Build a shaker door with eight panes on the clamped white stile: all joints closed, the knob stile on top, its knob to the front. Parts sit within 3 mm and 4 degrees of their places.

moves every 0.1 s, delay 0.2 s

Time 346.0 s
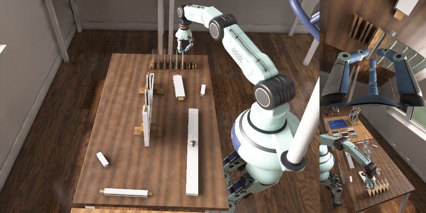C546 R537740606500600499400500503022t500481647i516510647m484510647e575658530

hold
R499505501
R499511501
R499513500
R499512500
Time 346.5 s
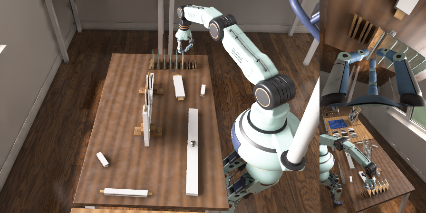C546 R537742606500600500400500503022t500481647i516510647m484510647e574660531

R500510500
R500507500
R500503500
R500501500
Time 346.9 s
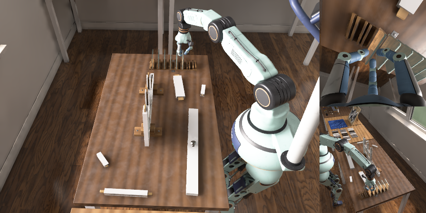C546 R537747606500600500400500503022t500481647i516510647m484510647e574662531

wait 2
Rt500505500i496497500m504497500
hold
Rt500505500i496497500m504497500
Rt500505500i495497500m505498500
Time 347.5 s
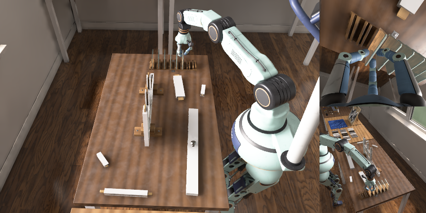C546 R537747606500600500400500503014t500485647i513507647m486507647e574662531

Rt500505500i495498500m505498500
Rt500503500i495497500m505497500
Rt500499499i500500499m505497499
Rt500499499m506496499
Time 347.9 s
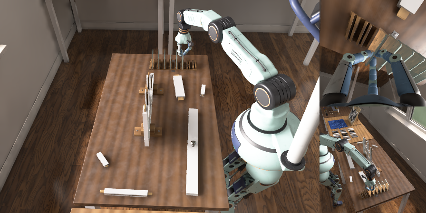C546 R537747606500600500400500503007t500488647i510506648m490506647e574662531

Rt500506498i494496497m505496497
Rt500516493i483489490m515490489
Rt500523487i474485481m523485480
Rt500525484i474484478m526483476
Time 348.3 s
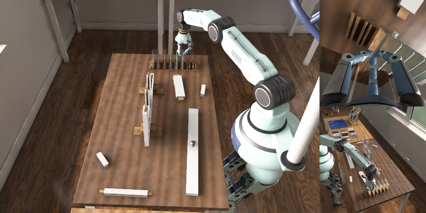C546 R537747606500600500400500503002t500488647i507505646m494505647e574662531

Rt500524485i475484479m526484477
Rm525484478
Ri475484479
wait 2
R500490500
R500479500
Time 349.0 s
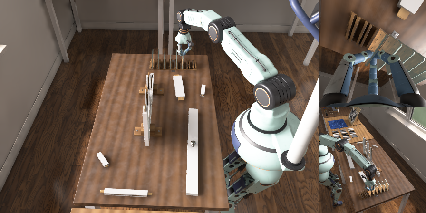C546 R537747606500600500400500503000t500489646i505504645m495504646e574662531

R500472498500499500500
R500468495499499499500
R500461489497498499500
R499457481494497499500
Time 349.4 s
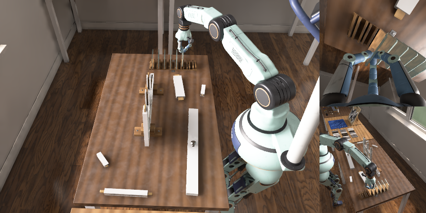C546 R537736605500600499400500502000t500489646i505504645m495504646e575656530

R494454471492495500500
R487456465491493501500
R480460461491492502500
R474467458493492502500
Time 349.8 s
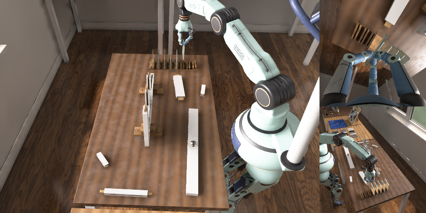C546 R535719596501600491400500496000t500489646i505504645m495504646e574644524

R469478454494494500500
R467488451495497499500
R466498451496499498500
R465504450498501498500
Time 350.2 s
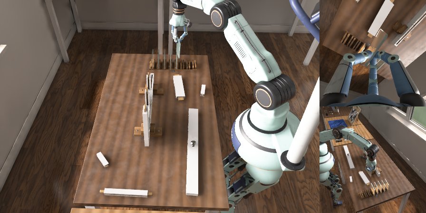C546 R524707576501598482401498486000t500489646i505504645m495504646e569634514

R465510450500502498500
R467513451501503498500
R468517452502504498500
R468520452504505499500
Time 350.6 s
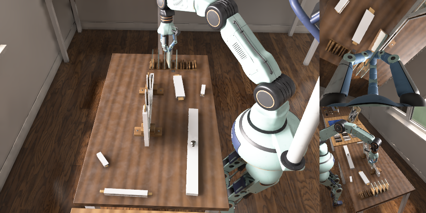C546 R509709554504598481401501488000t500490646i505504645m495504646e562628502

R469521453506505500500
R471523454507506501500
R476525462509506503500
R482526472510506504500
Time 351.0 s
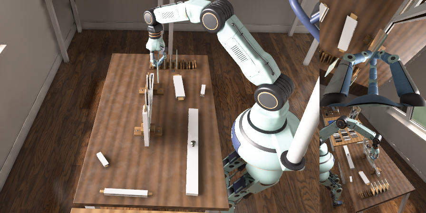C546 R494720531504599489400503497000t500490646i505505645m495504646e556625490

R491523485507504502500
R497518495503502501500
R500510500
hold
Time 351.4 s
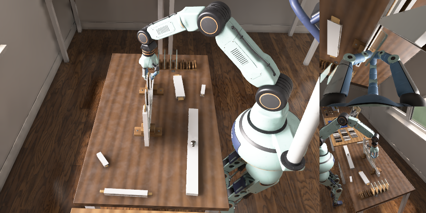C546 R490729523500600499400500503000t500490646i505504645m495504646e553625485

hold
R500500500
hold
hold
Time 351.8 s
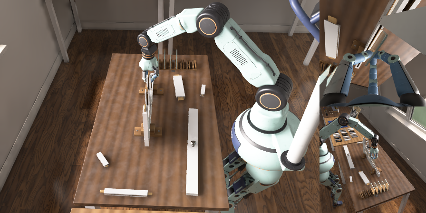C546 R490731523500600499400500503000t500490646i505504645m495504646e553625485

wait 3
R501501499499500500500
R501502499498499500500
R501502499497499499500
R501502498
